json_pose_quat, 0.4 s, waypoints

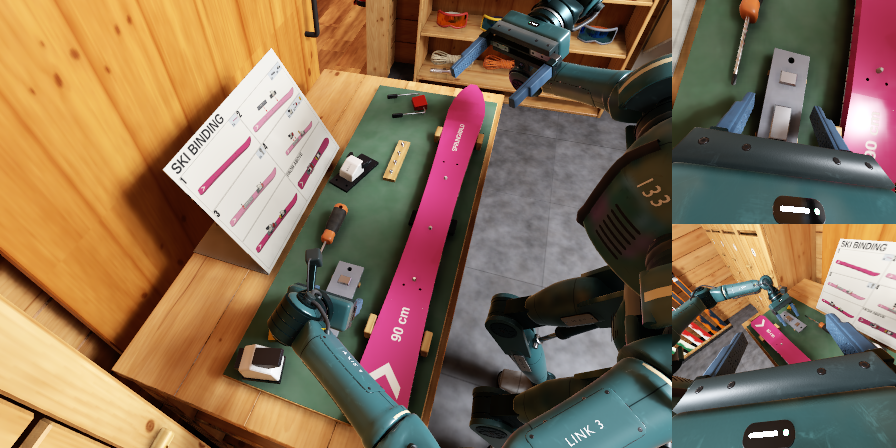R 355 -96 354, 50 78 -38, 83 -56 -4, 110. L 526 184 39, 0 -63 -77, -100 1 0, 78. Base. Camera 338 536 745, 28 -57 -77, -93 -36 -7
{"right": {"position": [0.355, -0.096, 0.354], "rotation": [0.276, -0.737, -0.381, -0.485], "gripper": 0.110}, "left": {"position": [0.526, 0.184, 0.039], "rotation": [0.237, 0.663, -0.669, 0.237], "gripper": 0.078}, "base": [0.000, 0.000, 0.000]}

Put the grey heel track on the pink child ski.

{"left": {"rotation": [0.237, 0.664, -0.669, 0.237], "gripper": 0.040}}
